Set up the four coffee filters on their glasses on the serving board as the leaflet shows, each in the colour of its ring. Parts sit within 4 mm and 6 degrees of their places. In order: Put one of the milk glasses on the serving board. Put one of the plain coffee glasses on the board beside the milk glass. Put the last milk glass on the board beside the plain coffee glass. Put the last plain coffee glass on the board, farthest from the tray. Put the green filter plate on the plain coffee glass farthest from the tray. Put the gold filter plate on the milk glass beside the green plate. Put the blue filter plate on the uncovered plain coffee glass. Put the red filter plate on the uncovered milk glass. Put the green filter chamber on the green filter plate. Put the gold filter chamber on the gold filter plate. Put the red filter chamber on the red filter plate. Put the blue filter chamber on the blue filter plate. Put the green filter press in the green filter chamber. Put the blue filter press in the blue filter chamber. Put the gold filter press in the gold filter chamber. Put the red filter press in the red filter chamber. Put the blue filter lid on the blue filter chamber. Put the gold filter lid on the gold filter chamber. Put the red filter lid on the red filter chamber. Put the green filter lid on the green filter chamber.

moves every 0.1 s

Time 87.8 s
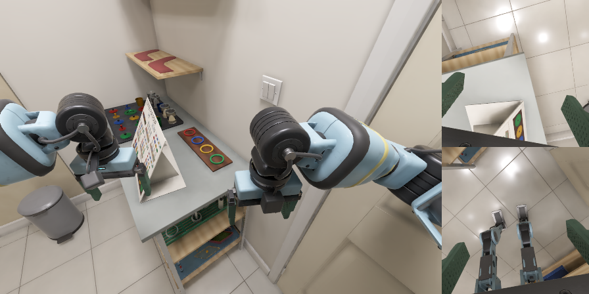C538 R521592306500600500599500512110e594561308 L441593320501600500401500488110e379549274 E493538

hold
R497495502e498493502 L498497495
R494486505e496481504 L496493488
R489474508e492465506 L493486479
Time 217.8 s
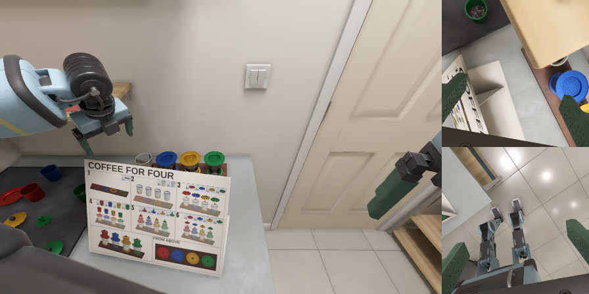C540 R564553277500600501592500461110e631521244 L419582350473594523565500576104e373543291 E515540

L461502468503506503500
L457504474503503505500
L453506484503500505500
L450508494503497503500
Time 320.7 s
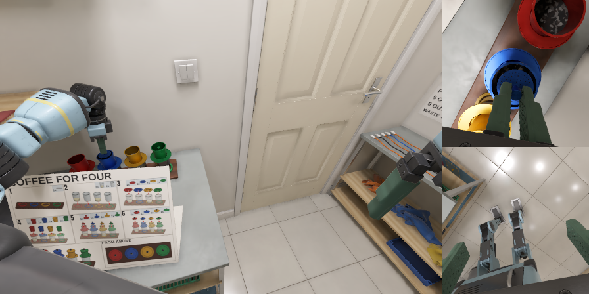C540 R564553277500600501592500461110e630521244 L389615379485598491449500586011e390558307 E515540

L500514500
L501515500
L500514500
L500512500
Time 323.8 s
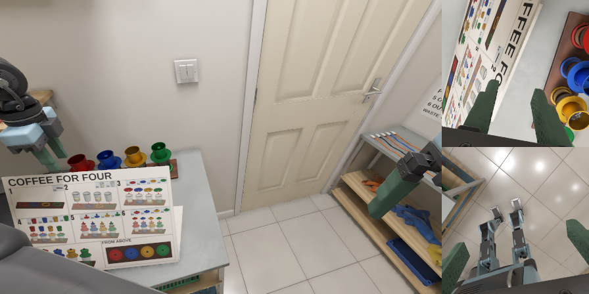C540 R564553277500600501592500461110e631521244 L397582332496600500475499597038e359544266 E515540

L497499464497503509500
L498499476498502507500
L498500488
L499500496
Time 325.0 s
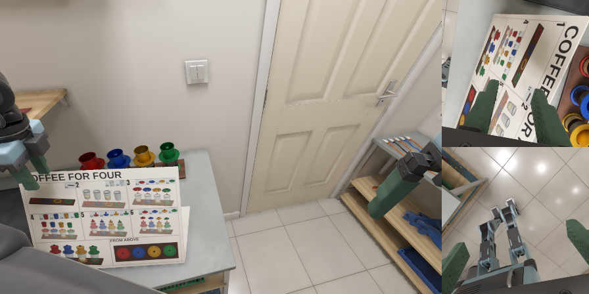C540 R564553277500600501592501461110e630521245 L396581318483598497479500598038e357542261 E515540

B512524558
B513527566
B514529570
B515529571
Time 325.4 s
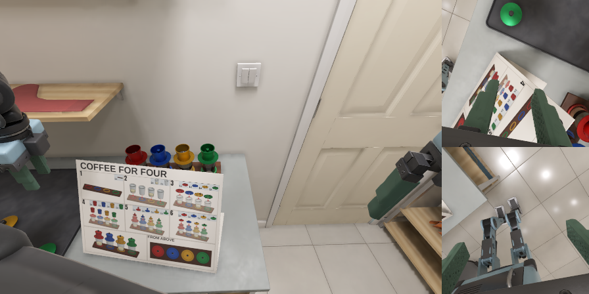C540 R564553277500600501592500461110e630521244 L396581317483598497479500598038e357542260 E515540

B514528568
B513526563
B511522556
B509518545
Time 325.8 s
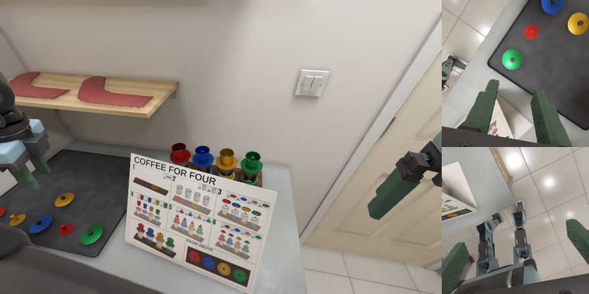C540 R564553277500600500592500461110e631521244 L396582317483599497479500598038e358542260 E515540

B507513532
B504507517
hold
hold
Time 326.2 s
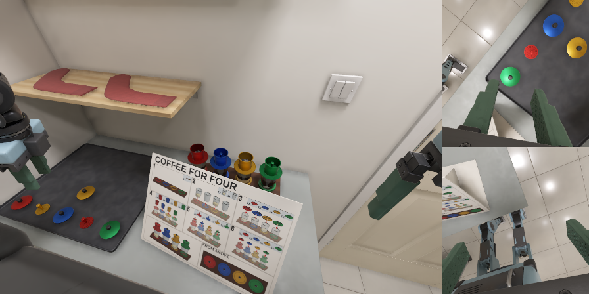C540 R564553277500600500592500460110e631521244 L396582317483599497479500598038e358542260 E515540

hold
hold
hold
hold
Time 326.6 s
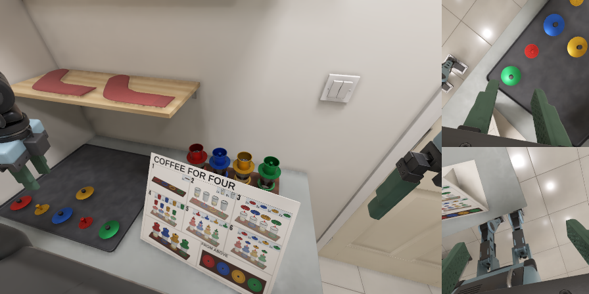C540 R564553277500600501592500461110e631521244 L396582318483598497479500598038e358542260 E515540

hold
hold
L493507503500501500500
L485515506500503499500
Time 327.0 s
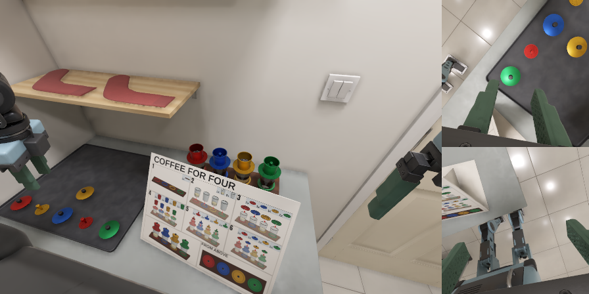C540 R564553277500600501592500461110e630521244 L395583318483598497480500598038e357542260 E515540

L477524510500505499500
L470530513500507499500
L467533515500508498500
L465533515501508498500
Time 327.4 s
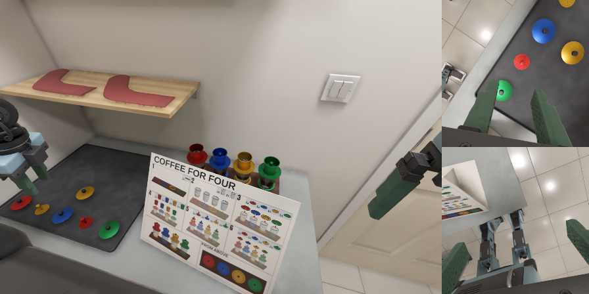C540 R564553277500600501592500461110e630521244 L383595323485599498489501599038e356541255 E515540

L464533515501508499500
L463533515501508499500
L463532516501508499500
L463532515500508500500
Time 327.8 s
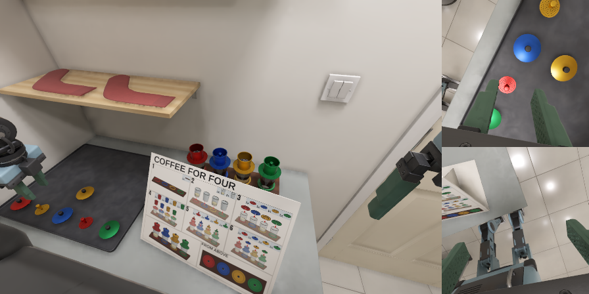C540 R564553277500600501592500461110e630521244 L369608329487599500500500600038e356541256 E515540

L464533514500508500500
L464533514501508500500
L463533513501508501500
L464534512501508501500
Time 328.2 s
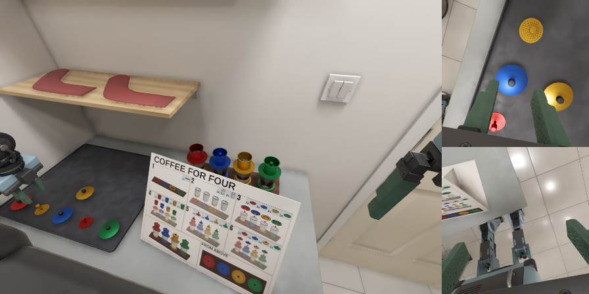C540 R564553277500600501592500461110e630521244 L350625336487599501513500599038e358545261 E515540

L465534512501508502500
L467532511501507503500
L474525508501505503500
L482517505501504502500
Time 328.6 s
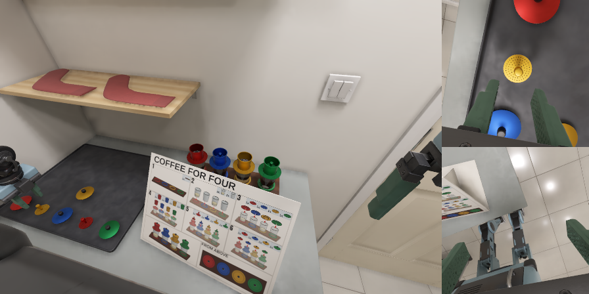C540 R564553277500600501592500461110e631521244 L336638340484599504523500597038e360552269 E515540

L491509503
hold
hold
hold
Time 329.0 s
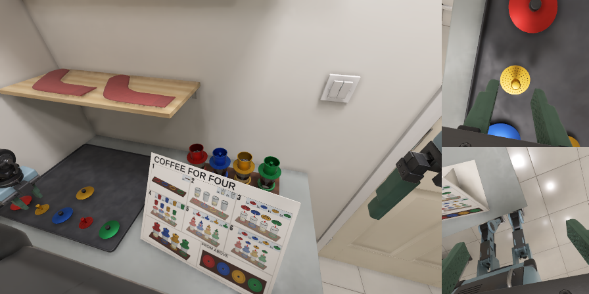C540 R564553277500600501592500461110e630521244 L334640341483599504525500597038e361553270 E515540

L500510501
L500519502
L501521502
L500517501
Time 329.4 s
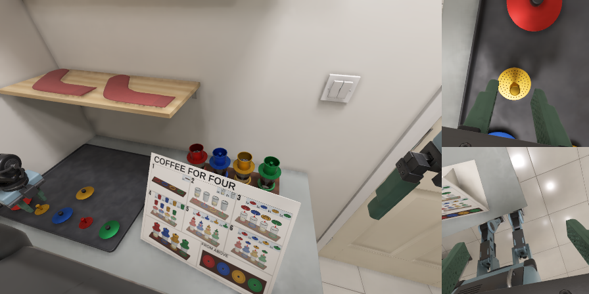C540 R564553277500600501592500461110e631521244 L334647341484599505525500597038e362556273 E515540

L500510500
hold
hold
L500500500500500500462
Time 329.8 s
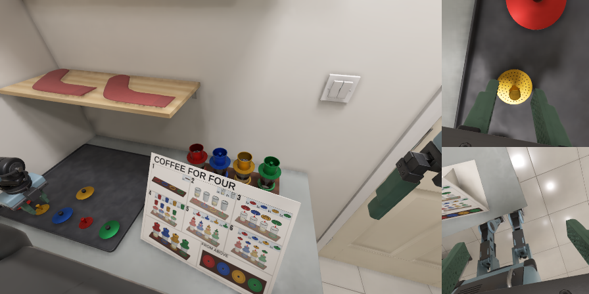C540 R564553277500600501592500461110e630521244 L334649341483599505525500597038e363558274 E515540

hold
hold
hold
hold
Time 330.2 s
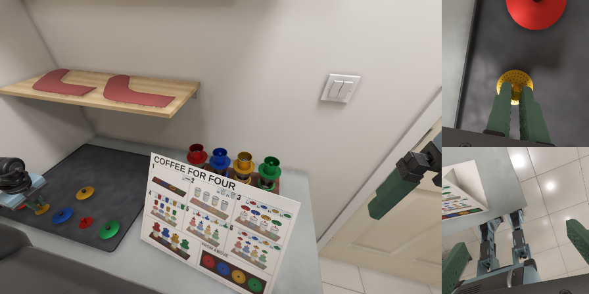C540 R564553277500600501592500461110e630521244 L334649341483599504525500597010e363558274 E515540

hold
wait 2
L501493501500501500500
L505485504500502500500
L515482512500504500500
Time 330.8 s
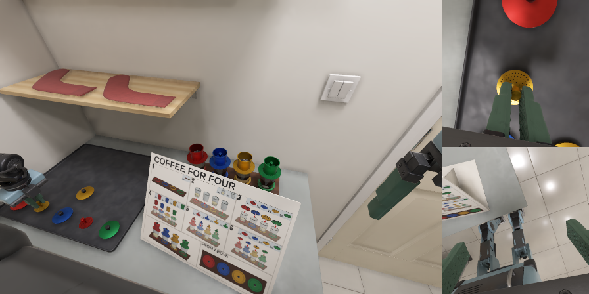C540 R564553277500600501592500461110e631521244 L335646342483599505526500596010e362556273 E515540

L527483520500507500500
L537483526499509500500
L542483528499510500500
L544482526500511500500e507498513
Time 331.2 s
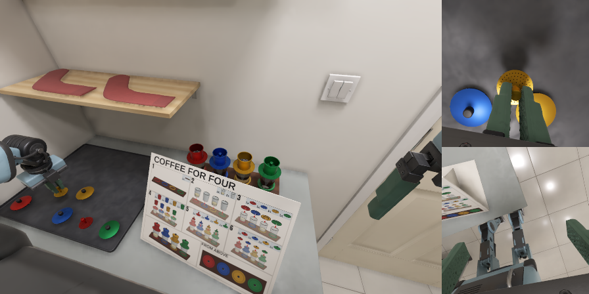C540 R564553277500600501592500461110e630521244 L352638354484599507541500591010e364557277 E515540

L544480523500512500500
L545477519500512500500
L545477513500512500500
L545473506500513500500
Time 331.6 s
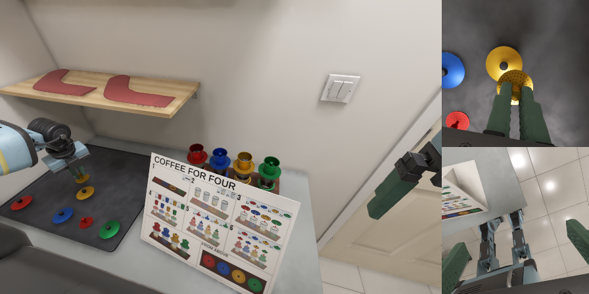C540 R564553277500600501592500461110e631521244 L373627362486598510557500582010e367556281 E515540

L545470500500514499500
L542469494500513499500
L541468489500513500500
L540467486499514500500
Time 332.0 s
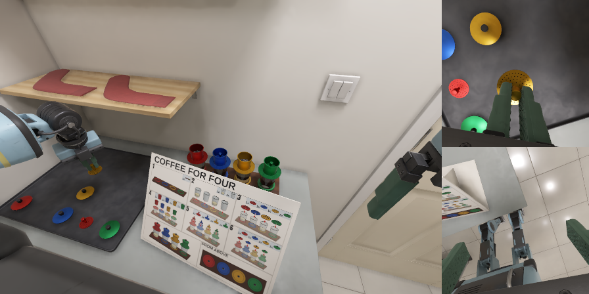C540 R564553277500600501592500461110e631521244 L392613358488598513573500568010e366553281 E515540

L539467484499514500500
L539467484499513499500
L539467485499514499500
L541466488500515500500
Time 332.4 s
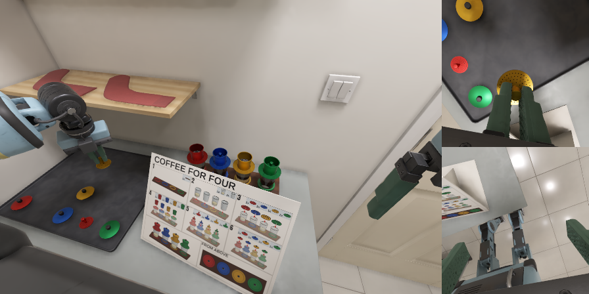C540 R564553277500600501592500461110e631521244 L409598352491598515586500551010e366551282 E515540

L542466491500515500500
L543467494499515500500e514494522
L544470497499515500500e517493525
L546474500499515500500
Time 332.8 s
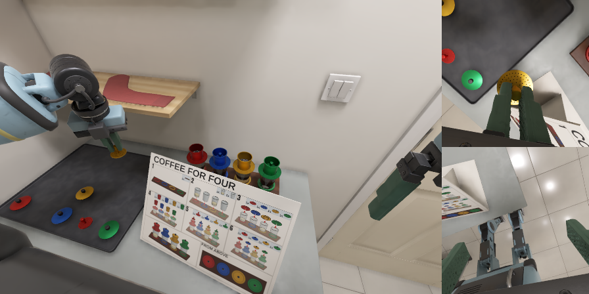C540 R564553277500600500592500461110e630521244 L425585349494598517595500532010e372548290 E515540

L549477501500516499500
L552484501500514499500
L554491501500512500500
L554497501500509500500e536496528
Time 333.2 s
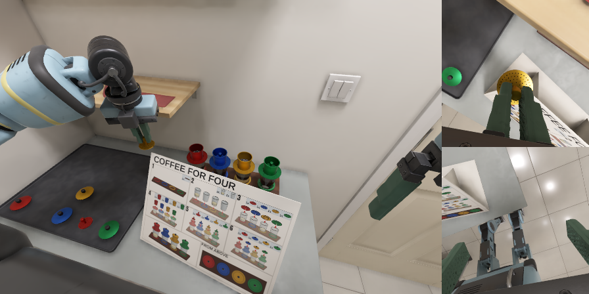C540 R564553277500600501592500461110e630521244 L448577349498599517599500511010e385547304 E515540

L554501501500506500500e536490525
L554504502e538491523
L553508502500501500500e541498522
L552510506500500499500e542501519
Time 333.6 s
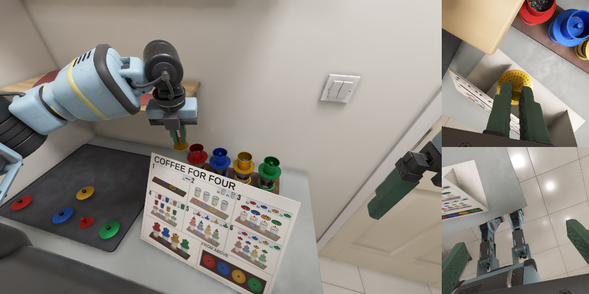C540 R564553277500600501592500461110e630521244 L475580351499599517600501505010e403544315 E515540

L550515509500498499500
L547518515501496500500
L545521520501494500500
L542523524500493499500
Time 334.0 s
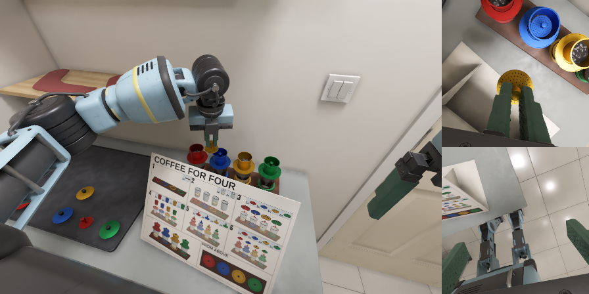C540 R564553277500600501592500461110e630521244 L494587357498599517599501511010e423547322 E515540

L539525527500492499500
L538527527501492500500
L537528526501493500500
L536529524501494500500
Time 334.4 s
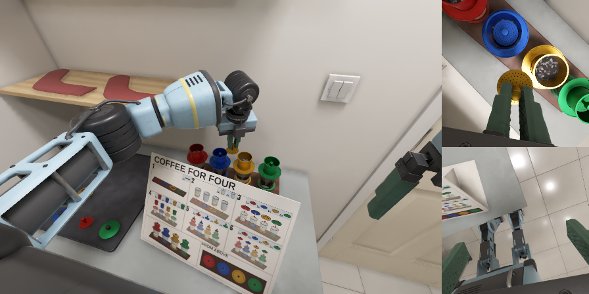C540 R564553277500600501592500461110e630521244 L513600369496599516597501524010e445551323 E515540

L534529521501496500500
L527524516501498499500
L518517511501498499500
L508509506
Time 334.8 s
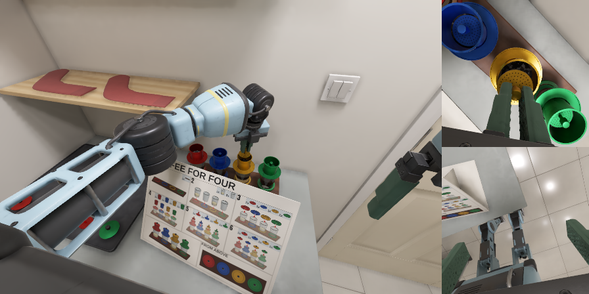C540 R564553277500600501592500461110e630521244 L524610375495599516596500527010e465554318 E515540

L502503502
hold
hold
hold
hold
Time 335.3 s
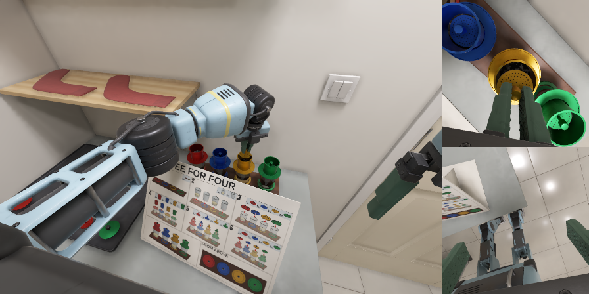C540 R564553277500600501592500461110e630521244 L524610376496599517596500527010e466554318 E515540

L500505501
L500509502
L501510502
L501509501
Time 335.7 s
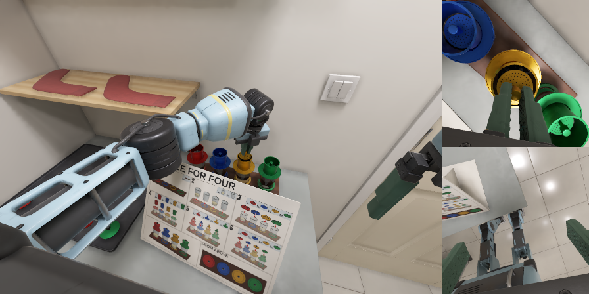C540 R564553277500600501592500461110e631521244 L524613376496599516596500527010e467556317 E515540

L500512500
L499514500
L500515500
L500514500
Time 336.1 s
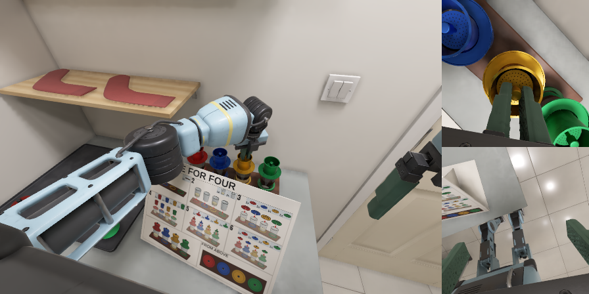C540 R564553277500600501592500461110e631521244 L524619376495599516596500527010e468558316 E515540

L500512500
L500509500
hold
hold
hold
